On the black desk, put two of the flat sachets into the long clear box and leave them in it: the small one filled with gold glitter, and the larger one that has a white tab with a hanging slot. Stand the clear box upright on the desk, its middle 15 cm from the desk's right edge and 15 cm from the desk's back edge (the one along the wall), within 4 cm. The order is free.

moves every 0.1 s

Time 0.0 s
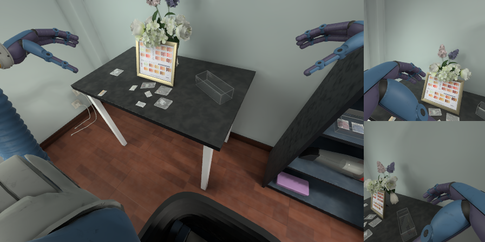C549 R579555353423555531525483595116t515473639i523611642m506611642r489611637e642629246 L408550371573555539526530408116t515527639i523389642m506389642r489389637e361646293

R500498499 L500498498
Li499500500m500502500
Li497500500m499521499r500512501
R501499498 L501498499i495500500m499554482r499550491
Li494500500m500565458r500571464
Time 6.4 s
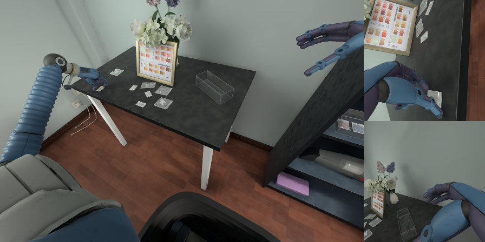C549 R579555353423555531525483595116t515473639i523611642m506611642r489611637e643629246 L365628435484594532409499459027t516489644i515430642m506464580r491469571e342620299

L500501499
L501502499
L500503499
L500497499
Lt499498500
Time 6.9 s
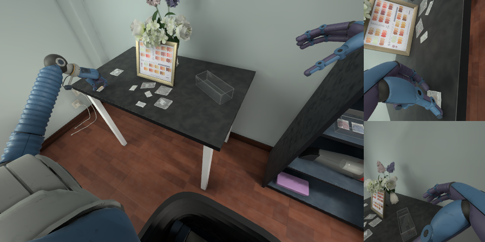C549 R579555353423555531525483595116t515473639i523611642m506611642r489611637e643629246 L365629435485594532409499459026t516489644i515430642m506464580r491469571e342620299

L500498499
hold
Lt499499500
hold
Lt499496500i500504500
Lt499495500i500506500
Lt499495500i500506500
Lt499495500i500506500
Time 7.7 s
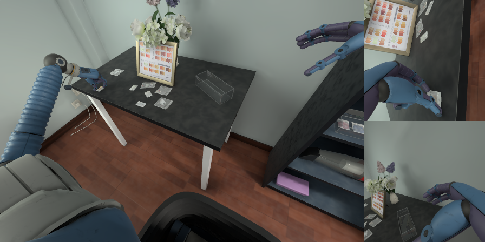C549 R579555353423555531525483595116t515473639i523611642m506611642r489611637e643629246 L365629435484594532409499459021t516486644i515435643m506464580r491469571e342620299

Lt499495500i500506500
Lt499495500i500506500
Lt499495500i500506499
Lt499495500i500507499
Lt499495500i500506500
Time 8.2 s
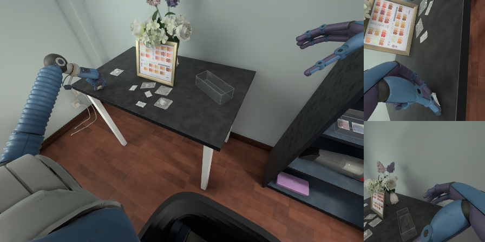C549 R579555353423555531525483595116t515473639i523611642m506611642r489611637e643629246 L365629435484594531409498459014t516483644i515444642m506464580r491469571e342620299

Lt499495500i500505500
Lt499495500i500505500
Lt499495500i500506500
Lt499495500i500505500
Lt499495500i500506500
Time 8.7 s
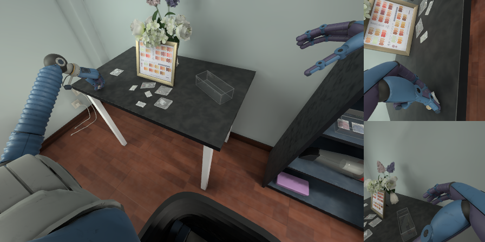C549 R579555353423555531525483595116t515473639i523611642m506611642r489611637e643629246 L365629435484594532409499459007t516480644i515451643m506464580r491469571e342620299

Lt499495500i500506500
Lt499495500i501506500
Lt499495500
Li500502499
Lt499495499
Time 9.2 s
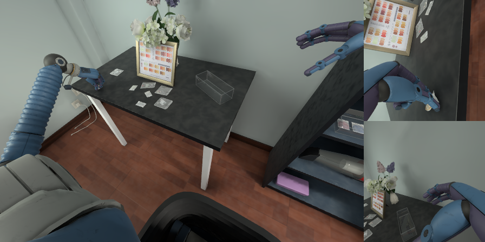C549 R579555353423555531525483595116t515473639i523611642m506611642r489611637e643629246 L365629435484594532409499459001t516477645i516458643m506464580r491469571e342620299

hold
Lt499499500
Lt499496500i501506498r500500499
Lt499492500i502510496m500501497r500499497
Lt499488500i502513494m500500496r500500496
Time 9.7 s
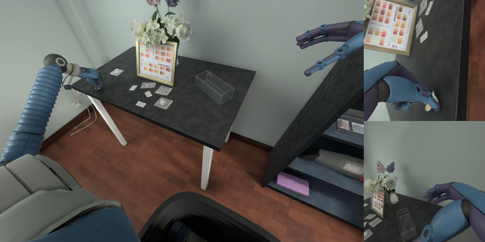C549 R579555353423555531525483595116t515473639i523611642m506611642r489611637e643629246 L365629435484594532409499459000t516476644i515458643m506464579r491468569e342620299

Lr500500496
Lm501500496r500499496
Lr500499496
Lm501500496r500499497
Lr500499497
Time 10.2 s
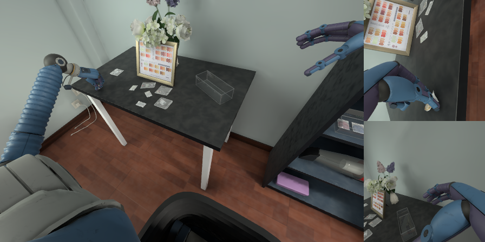C549 R579555353423555531525483595116t515473639i523611642m506611642r489611637e643629246 L365629435484594532409499459000t516476645i515458643m506464577r491467563e342620299

Lm500500496r500499497
Lr500499497
Lr500499497
Lm501500496r500498498
hold
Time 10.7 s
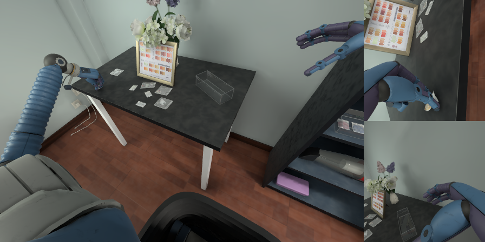C549 R579555353423555531525483595116t515473639i523611642m506611642r489611637e643629246 L365629435484594532409499459000t516476645i515458643m506463575r491465558e342620299

Lm500500496
hold
Lm500500496
hold
Lm500500496
hold
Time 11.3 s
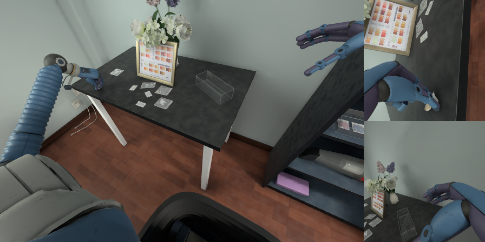C549 R579555353423555531525483595116t515473639i523611642m506611642r489611637e643629246 L365629435484594532409499459001t516476645i515458643m506463572r491464558e342620299

hold
Lm501500496
hold
hold
hold
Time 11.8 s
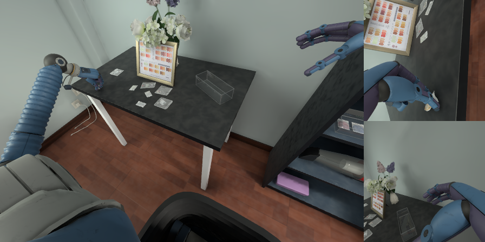C549 R579555353423555531525483595116t515473639i523611642m506611642r489611637e643629246 L365629435484594532409499459001t516476645i515458643m507462571r491464558e342620299

hold
hold
hold
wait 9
L500496499
L501487499
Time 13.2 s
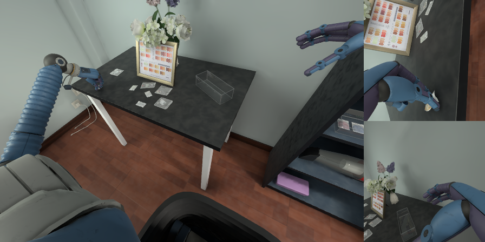C549 R579555353423555531525483595116t515473639i523611642m506611642r489611637e643629246 L365629435484594531409499459001t516476645i515458643m507462571r491464558e341620299

L503476499t499490500i502511495
L511465497500503501500t499494500i501507496
L522462496500506501500t499495500i501506497m500502498r500501502
L537471494499509502500m500502499r500501503
L547483493499512502500r500501503
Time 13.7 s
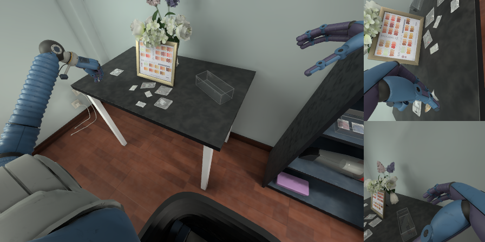C549 R579555353423555531525483595116t515473639i523611642m506611642r489611637e643629246 L374614434485593532406497466001t516476645i515457643m507463571r491465560e340614304

L552491493499513502500m500501500r500501502
L553493493500513502500t499494500i501508497m500501499
L553494492500513502500t499492500i502509496m500501498r500500499
L553494491499514502500t499491500i502510495m500501497r500499498
L553494492499514502500t499490500i502510495m500500497r500499497
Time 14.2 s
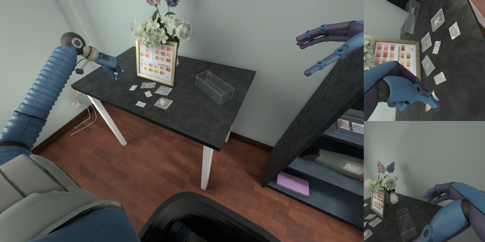C549 R579555353423556531525483595116t515473639i523611642m506611642r489611637e643629246 L403611431488593534401491490000t517476645i516458643m506463571r491466560e340607312

L553494492499514502500t499489500i502512494m500500496r500499498e501477522
L553495491499514501500t499488500e502476523
L553494491500514501500e503474524
L553494492500513501500m501500497e507474528
L552493492500513502500r500499499e508469530
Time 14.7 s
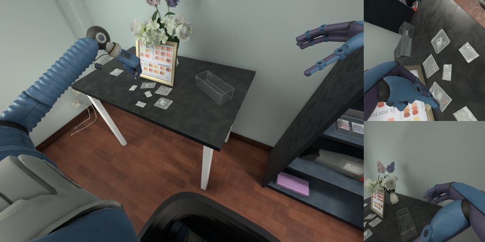C549 R579555353423556531525483595116t515473639i523611642m506611642r489611637e643629246 L431609427493593535402487515000t517476645i515458643m507463569r491465558e341593325

L547495493500512501500e512478528
L540495494500510501500e521506525
L538495494499510501500e534532526
L544495494499511501500t498490500i502511495e541536529
L549494495500513501500t498495500i501506497m500501498r500501501e543527531
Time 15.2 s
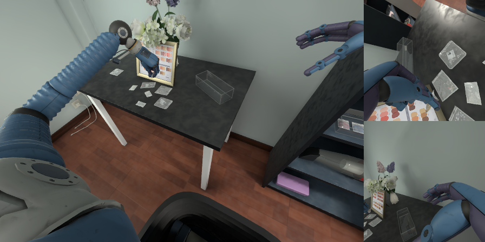C549 R579555353423556531525483595116t515473639i523611642m506611642r489611637e643629246 L455608424497594535408484535000t517475645i515458643m507463569r491464557e353596339

L552494494500513502500m500501500r500502502e546522532
L553494494499513502500m500502501r500502503
L554493495499514502500r500501503
L554494497500514502500t498494500i501507497m500501501
L553494499500513502500t498495500
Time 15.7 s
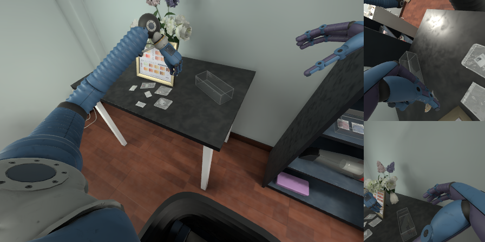C549 R579556353423555531525483595116t515473639i523611642m506611642r489611637e642629245 L483606422502594534420480557000t517476645i515458643m507464570r491466561e379605356

L553494499500513502500
L553494500500513502500t498494500
L553494501500513502500t498495500e552496525
L551494502500513502500e543484524
L547495502500512502500t498494500e538479522
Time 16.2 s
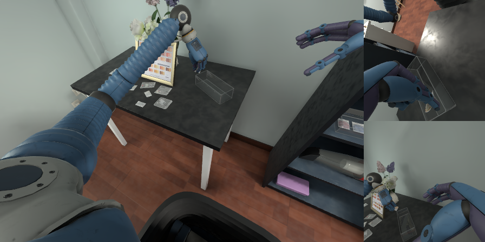C549 R578555353423555531525483595116t515473639i523611642m506611642r489611637e642629246 L511604423506594533438478575000t517476645i515458643m507463570r491466561e405603370

L537494502500509502500t498493500i501508496e534485516
L527496500500506501500t498492500i502509496m500501499r500500499
L514497499500503500500t498493500i501508496m500500498r500499498
L504498499t498495500i501506497m500501499r500500499
Lm500501500r500500501
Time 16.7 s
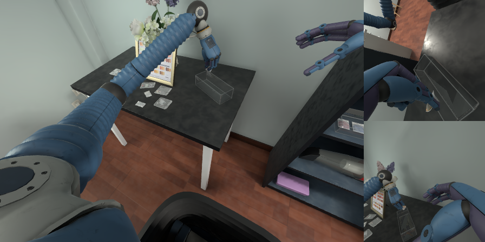C549 R578555353423555531525483595116t515473639i523611642m506611642r489611637e642629246 L523603424507595531446477581000t517476645i515458643m506463569r491465560e415598375

Lm500501501
Lr500501501
Lr500501501
L500498499m500501501
hold
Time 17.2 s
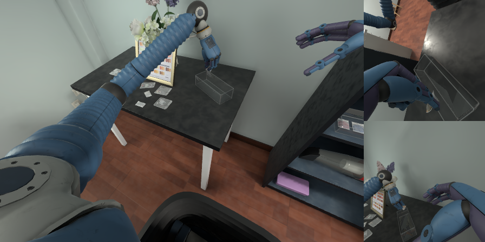C549 R578555353423555531525483595116t515473639i523611642m506611642r489611637e642629246 L524603424507595532446477581000t517476645i515458643m506464570r491467562e415598375

hold
hold
hold
hold
hold
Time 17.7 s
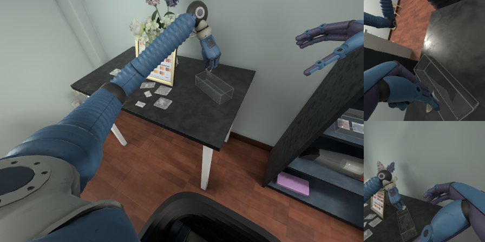C549 R578555353423555531525483595116t515473639i523611642m506611642r489611637e642629246 L523603424507595532446477581000t517476645i515458643m506464570r491467562e415599375

hold
hold
hold
hold
hold
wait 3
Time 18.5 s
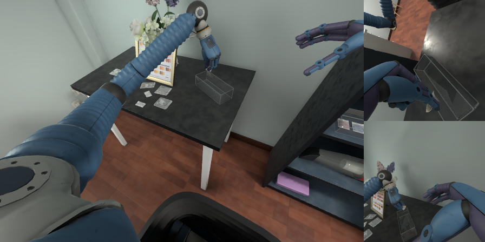C549 R578555353423555531525483595116t515473639i523611642m506611642r489611637e642629246 L523603424507595532446477581000t517476645i515458643m506464570r491467562e415599375

hold
L502507498500501500500
L503517497
L502527497
L501531498
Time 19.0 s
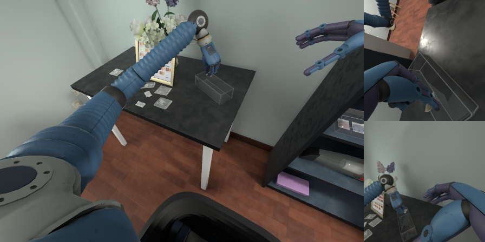C549 R578555353423555531525483595116t515473639i523611642m506611642r489611637e642629246 L524612424507595531447477581000t517476645i515458643m506464570r491467562e415602373

L500532498
L500530499
L500523499
L500516499
L500507499
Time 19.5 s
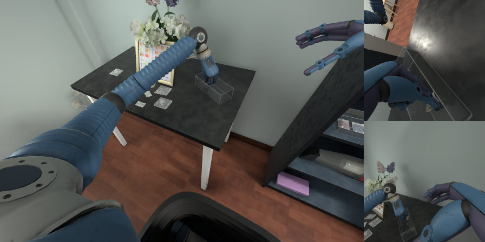C549 R578555353423555531525483595116t515473639i523611642m506611642r489611637e642629246 L524625423507595531446477581000t517476645i515458643m506464570r491467562e413608370

hold
hold
hold
hold
hold
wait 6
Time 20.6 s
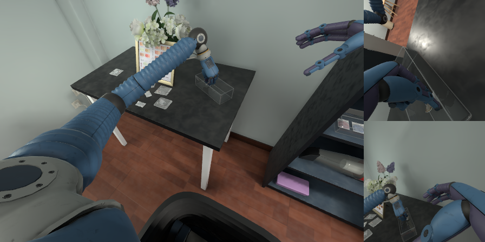C549 R578555353423555531525483595116t515473639i523611642m506611642r489611637e642629246 L524626424507595531446477581000t517476645i515458643m506464570r491467562e412608370

L501497499t498498500i500501498m500501502r500500501
L501496499t498505500i500487500m500500503r500501505
L500494498t498512500i498474500m500503506r500501507
L500483498t498513499i499473500m500502506r500501506
L499470499m500501506
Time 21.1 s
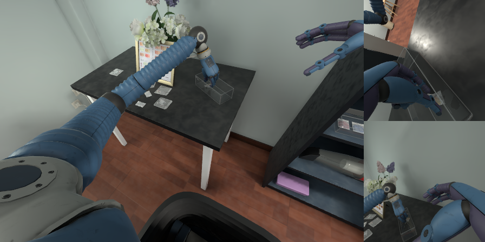C549 R578555353423555531525483595116t515473639i523611642m506611642r489611637e642629246 L524623423507595531447477581021t516486645i514434642m506466575r491468569e413607370

L493455500501498499500i501495500m500500506
L482449500501494499500t499501500m501500503r500501501
L463462500501486499500m501500503
L446483501502479498500
L436497503502476497500
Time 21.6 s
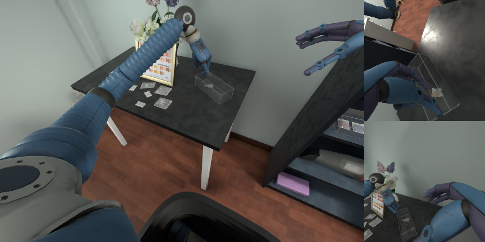C549 R578555353423555531525483595116t515473639i523611642m506611642r489611637e642629246 L509605424503594535431477569027t517489644i515428642m507466578r491469571e400600369

R499498499 L435500504502475497500m500500502e433493472
L436501505502475497500
L436501507502475497500
R502499498 L437502509502475497500
L437502511503475497500
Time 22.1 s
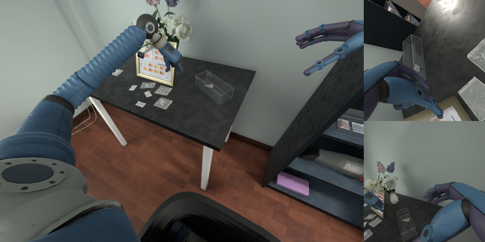C549 R578555353423555531525483595116t515473639i523611642m506611642r489611637e642629245 L474606428492593537407480529027t516490644i515429642m506466578r491469571e365593352

L437501513503475497500
L437501515503475497500
L438501517502474497500
L439501519502474497500
L440501522503474498500
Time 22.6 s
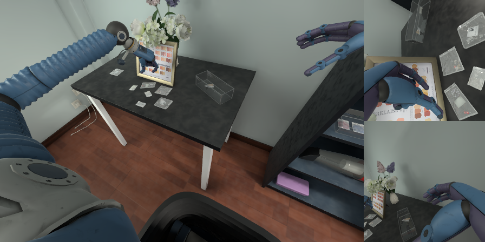C549 R579555353423555531525483595116t515473639i523611642m506611642r489611637e643629245 L440608437480592534403485482027t516490644i515429642m506466579r491469571e341570334

L441501525503475498500
L443501530503475497500
L445501533503475497500
L447502537503475497500
L449501541503475497500
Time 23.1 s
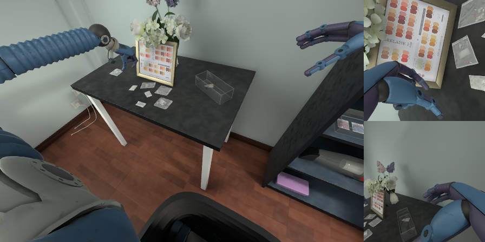C549 R579555353423555531525483595116t515473639i523611642m506611642r489611637e643629246 L409609454470592526421492439027t516490644i515429642m506466579r491469571e335548328

L451503544503476498500e511557513
L454504545503477498500e518564518
L460512542503480499500
L466523535502485500500
R501498498 L476527523501491500500
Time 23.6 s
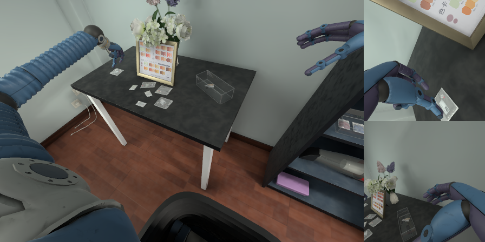C549 R579555353423556531525483595116t515473639i523611642m506611642r489611637e643629245 L384616476467593517450498413027t516490644i515429642m506466579r491469571e343574335

L486525511
L494514503501499501500
L499504500
hold
hold
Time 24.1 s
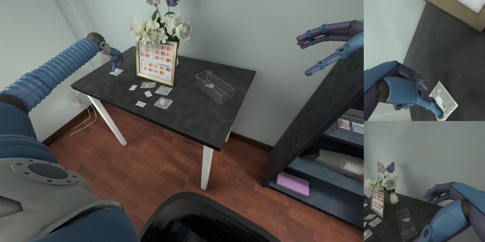C549 R579555353423555531525483595116t515473639i523611642m506611642r489611637e643629245 L380623480466593516453498412027t516490644i515429642m506466579r491469571e345578337

hold
L499499498
L498501498
L498501499
L499501499
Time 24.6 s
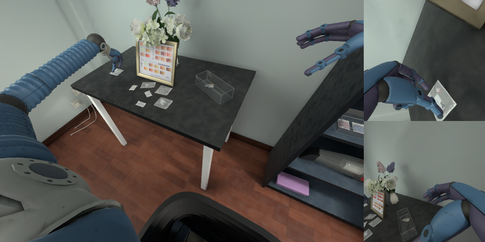C549 R579555353423555531525483595116t515473639i523611642m506611642r489611637e643629245 L380625480466593516453498412027t516490644i515429642m506466579r491469571e344578336

L499501499
L498502499501500500500
L498502499
L498502498
L498501498
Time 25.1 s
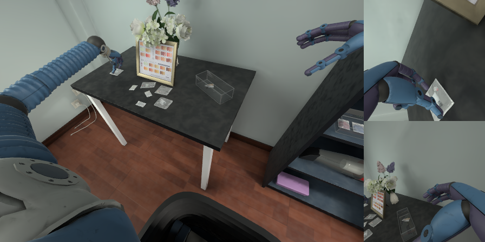C549 R579555353423555531525483595116t515473639i523611642m506611642r489611637e643629245 L379627480466592517453499412027t516490644i515429642m506466579r491469571e344579336

L498501499
L499501499
L500501498
L500501498
L500502499
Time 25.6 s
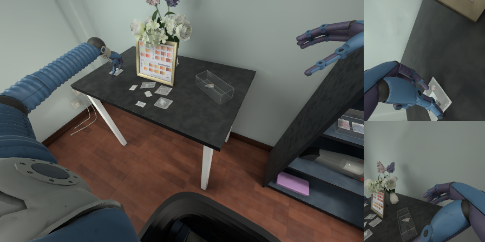C549 R579555353423555531525483595116t515473639i523611642m506611642r489611637e643629245 L378628480466592517453499412028t515490644i515429642m506466579r491469571e344579336

L500497499
Lt499499500
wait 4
Lt499500500
hold
Lt499498500i500502500
